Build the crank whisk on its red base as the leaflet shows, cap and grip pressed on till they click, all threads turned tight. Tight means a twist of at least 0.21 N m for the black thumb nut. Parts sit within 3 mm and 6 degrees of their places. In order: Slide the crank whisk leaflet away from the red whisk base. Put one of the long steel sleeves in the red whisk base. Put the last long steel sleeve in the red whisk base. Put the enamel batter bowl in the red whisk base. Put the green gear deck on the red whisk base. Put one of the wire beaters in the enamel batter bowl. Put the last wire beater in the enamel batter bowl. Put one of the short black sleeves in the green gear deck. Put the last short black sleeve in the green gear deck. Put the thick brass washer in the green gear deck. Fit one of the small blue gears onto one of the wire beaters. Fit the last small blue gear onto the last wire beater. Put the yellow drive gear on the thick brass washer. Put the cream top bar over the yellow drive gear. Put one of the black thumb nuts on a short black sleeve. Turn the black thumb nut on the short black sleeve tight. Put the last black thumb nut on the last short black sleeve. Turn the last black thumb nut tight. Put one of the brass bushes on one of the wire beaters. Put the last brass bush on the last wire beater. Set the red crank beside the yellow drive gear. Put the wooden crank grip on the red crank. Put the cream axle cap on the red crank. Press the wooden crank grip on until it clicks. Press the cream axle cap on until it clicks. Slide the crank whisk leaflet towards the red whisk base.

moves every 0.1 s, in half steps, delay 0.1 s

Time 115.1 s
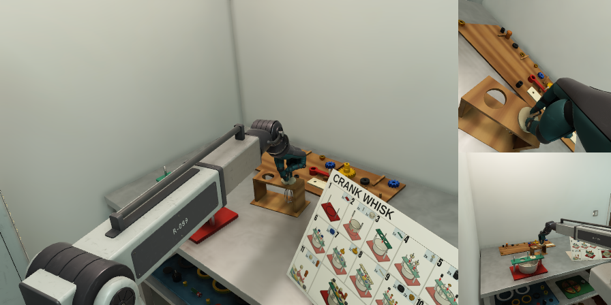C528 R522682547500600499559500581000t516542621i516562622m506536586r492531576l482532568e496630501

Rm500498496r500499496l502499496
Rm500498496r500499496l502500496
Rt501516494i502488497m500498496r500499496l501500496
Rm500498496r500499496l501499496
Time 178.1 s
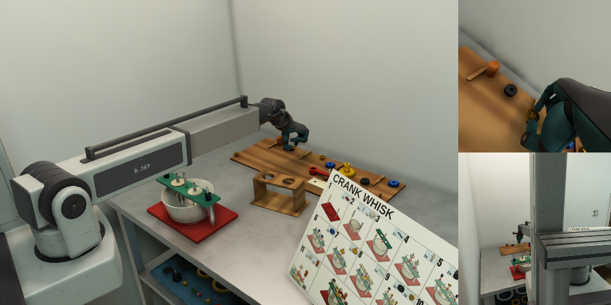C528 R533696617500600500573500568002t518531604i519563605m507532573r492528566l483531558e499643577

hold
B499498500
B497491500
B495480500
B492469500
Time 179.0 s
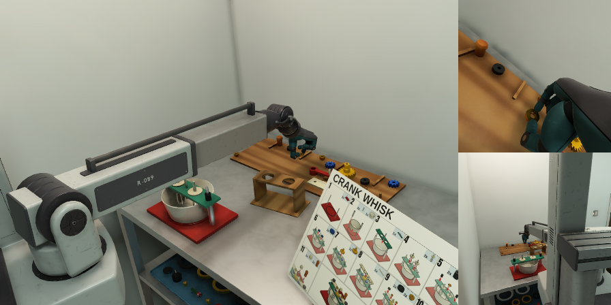C528 R539696600500600500573500568002t518531604i519563605m507532573r492528566l483531558e505642559

B483440500
B483441499
B485445499
B486450500
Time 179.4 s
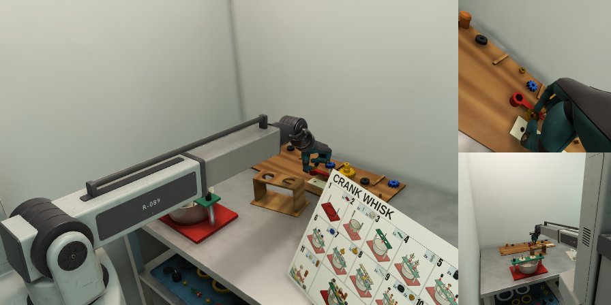C528 R547696574500600500573500568002t518531604i519563605m507532573r492528566l483531558e512643534

B488457500
B491466500
B494477500
B496488500
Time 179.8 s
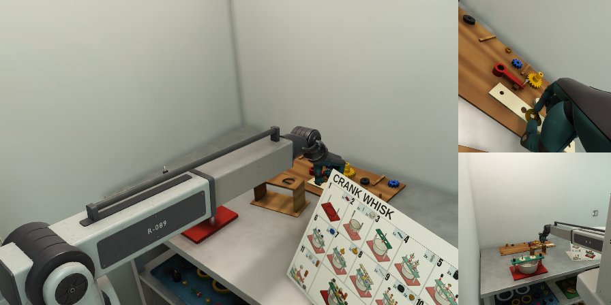C528 R553696555500600500573500568002t518531604i519563605m507532573r492528566l483531558e518643516

hold
hold
hold
hold
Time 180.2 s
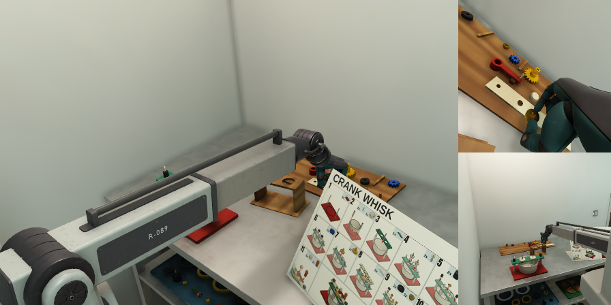C528 R553696553500600500573500568002t518531604i519563605m507532573r492528566l483531558e519643513

R503496497
R501478498
R498456499500498500500
R488438498500494500500
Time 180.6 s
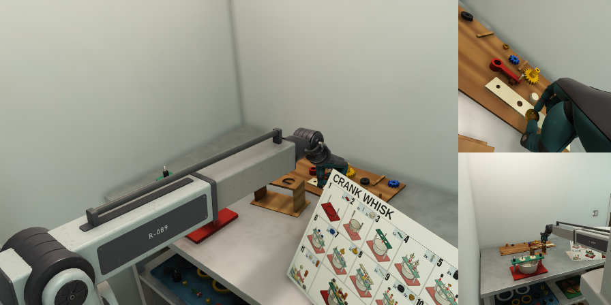C528 R554694553500600500573500568002t518531604i519563605m507532573r492528566l483531558e519641513

R471432497500490500500
R441446496500486500500
R413464496500482500500
R397476493500482500500
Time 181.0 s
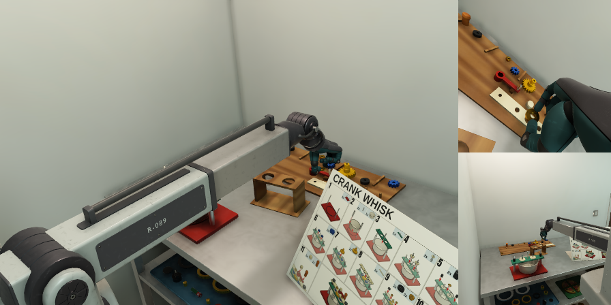C528 R547682553501600500568500573002t518531604i519563605m507532573r492528566l483531558e514630511

R393480492500482503500
R393480495500480503500
R393480495500480503500
R393480495499480502500
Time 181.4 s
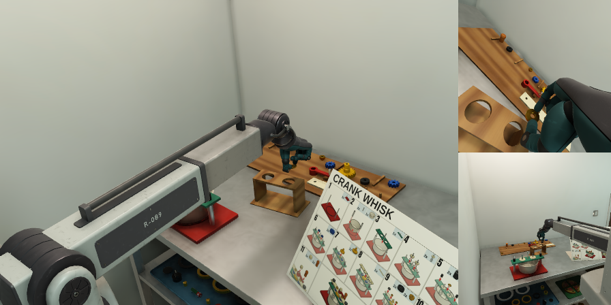C528 R524677552501600500557500582002t518531604i519563605m507532573r492528566l483531558e496626506

R393480495499480502500
R393480495500480503500
R393480495502480501500
R393480495502480501500
